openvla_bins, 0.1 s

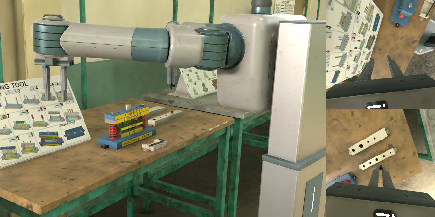R 41 -132 2104, -2 97 25, 94 -6 32, 12. L -386 -40 1540, -2 97 25, 98 7 -17, 49. Base. Camera 579, 3 -97 -24

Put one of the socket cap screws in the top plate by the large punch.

120 131 113 129 113 124 0 128 128 128 128 128 128 98 128 128 128
